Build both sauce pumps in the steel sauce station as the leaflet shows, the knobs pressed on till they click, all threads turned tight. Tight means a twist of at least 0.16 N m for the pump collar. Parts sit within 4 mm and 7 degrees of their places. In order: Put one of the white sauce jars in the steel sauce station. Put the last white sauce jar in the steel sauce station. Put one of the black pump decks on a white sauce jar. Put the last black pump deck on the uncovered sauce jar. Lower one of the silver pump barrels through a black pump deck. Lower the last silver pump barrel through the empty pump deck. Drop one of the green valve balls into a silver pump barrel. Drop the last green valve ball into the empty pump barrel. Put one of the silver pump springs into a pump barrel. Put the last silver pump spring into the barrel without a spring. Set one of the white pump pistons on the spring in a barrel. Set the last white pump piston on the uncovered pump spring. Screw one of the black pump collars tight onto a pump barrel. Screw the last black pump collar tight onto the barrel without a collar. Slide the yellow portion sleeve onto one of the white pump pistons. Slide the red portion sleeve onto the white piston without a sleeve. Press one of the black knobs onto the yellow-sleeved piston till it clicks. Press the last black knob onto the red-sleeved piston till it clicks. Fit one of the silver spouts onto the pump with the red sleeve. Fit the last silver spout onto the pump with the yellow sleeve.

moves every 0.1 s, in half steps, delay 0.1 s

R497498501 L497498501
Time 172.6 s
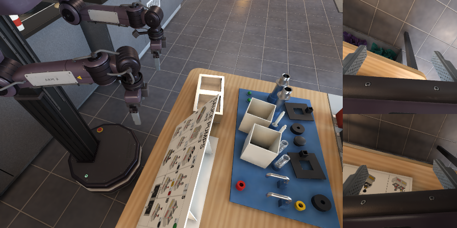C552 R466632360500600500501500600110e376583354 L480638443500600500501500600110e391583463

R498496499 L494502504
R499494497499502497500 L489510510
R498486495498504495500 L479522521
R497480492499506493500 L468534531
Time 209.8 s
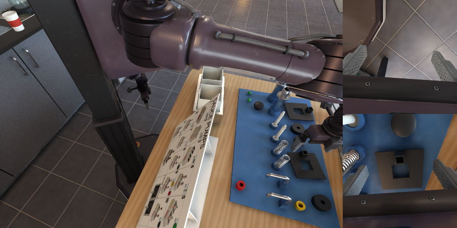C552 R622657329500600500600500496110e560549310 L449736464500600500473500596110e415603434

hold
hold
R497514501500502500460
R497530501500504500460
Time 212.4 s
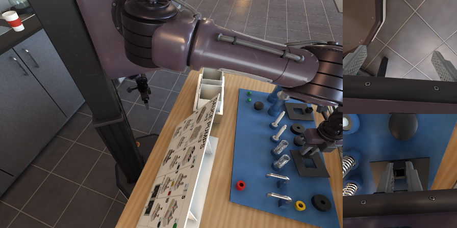C552 R622661329500600500600500494018e560552311 L449736464500600500473500596110e415603434

R478400514499490502500
R459408527499484502500
R438426542500474500500
R418446557500466500500
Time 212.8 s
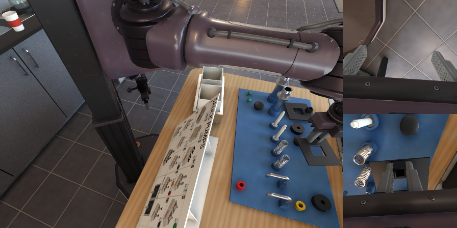C552 R617641332500600500600500501018e557538302 L449736464500600500473500596110e415603434

R407468567499460502500
R401486569499456502500
R401496570499456502500
R400498572500456500500
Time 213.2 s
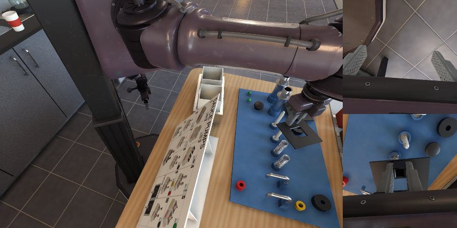C552 R595633347501600500594500534018e554532295 L449736464500600500473500596110e415603434

R398498571500456500500
R396498571501456503500
R399500570501458503500e518494537
R399500570500456500500e522490552
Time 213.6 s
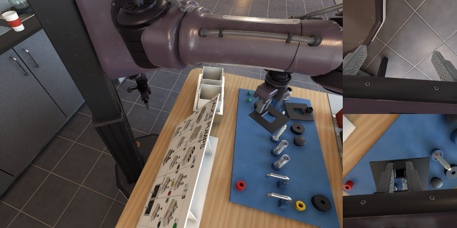C552 R573633363500600500578500563018e556531300 L449736464500600500473500596110e415603434

R398500571500456500500
R398498571500456500500
R401498570500458500500
R401498569500458500500
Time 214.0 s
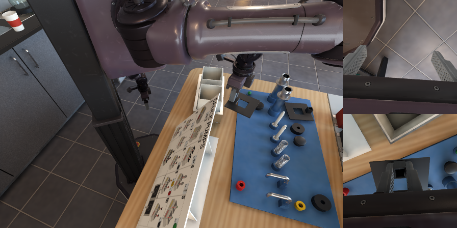C552 R551633378501600499552500585018e561531316 L449736464500600500473500596110e416603434

R408500563502460501500
R420500553501466503500
R440498538499474502500
R460498523500484500500
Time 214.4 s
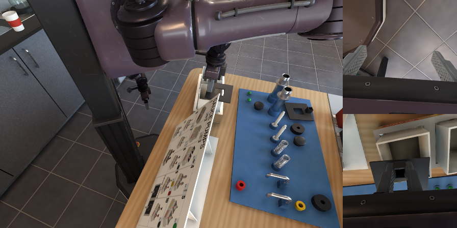C552 R532633391500600500527500596018e563532334 L449736464500600500473500596110e416603434

R479500512500492500500
R492498503502496501500
R498498499
hold
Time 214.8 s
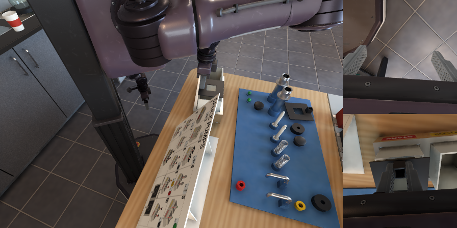C552 R528633394500600500521500598018e562532337 L449736464500600500473500596110e416603434

hold
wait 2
R500500496
hold
hold
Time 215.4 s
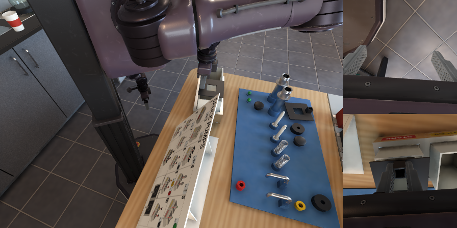C552 R528633393500600500521500598018e563532337 L449736464500600500473500596110e416603434

hold
R498502499
R499506497
R500510496
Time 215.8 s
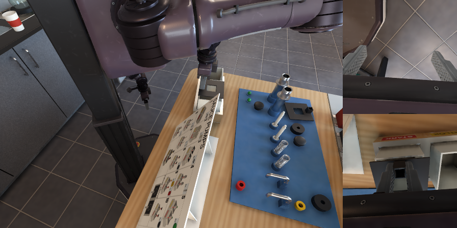C552 R528634393500600500521500598018e563533337 L449736464500600500473500596110e416603434

R502510496
R499510497
R498510499
R498510499
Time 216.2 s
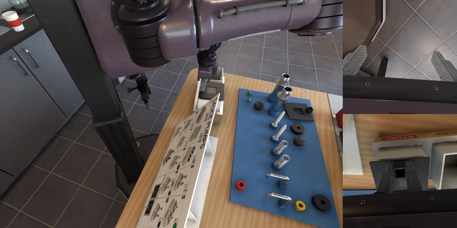C552 R529637393500600500521500598018e563534337 L449736464500600500473500596110e416603434

R499510497
R499510497499500497500
R499508497
R498506499
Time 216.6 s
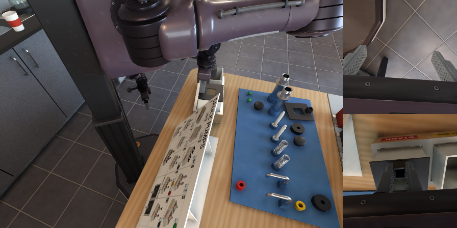C552 R529639393500600499521500598018e563536338 L449736464500600500473500596110e416603434

hold
R499498497
hold
hold
hold
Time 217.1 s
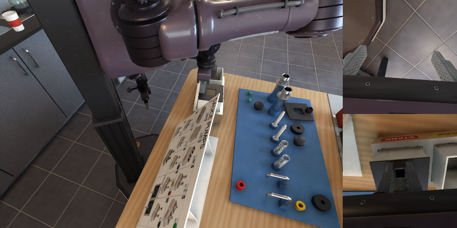C552 R529639393500600499521501598018e563536338 L449736464500600500473500596110e416603434

hold
hold
R499500497500500500524
hold
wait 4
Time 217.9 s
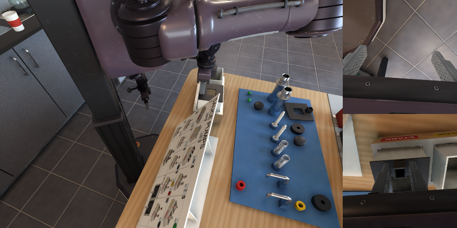C552 R529639393500600499521501598042e563536338 L449736464500600500473500596110e416603434

R498498499
R498490499
R498480499502500501500
R499466497
